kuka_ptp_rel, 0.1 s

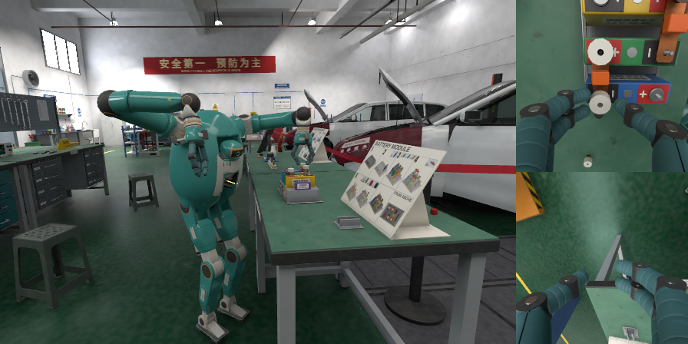R joints 72 113 -53 122 94 -77 -87, 395 -449 205, 28 -16 -95, -46 84 -28, 31, tips 0 -25 146, 12 24 147, -12 24 147. L joints 92 62 -66 105 -83 93 -78, 458 172 150, 0 -1 -100, -79 -61 1, 28, tips 0 23 145, 12 -22 146, -12 -22 147. Torso joints 470. Base. Camera 1101 -1073 378, -58 79 -19, 81 59 -3

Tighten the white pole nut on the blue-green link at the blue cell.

R: GRIP(31.3)
L: PTP_REL {A1 0.11, A2 0.05, A3 -0.23, A4 0.08, A5 0.03, A6 -0.22, A7 12.83}
L: GRIP(27.7)
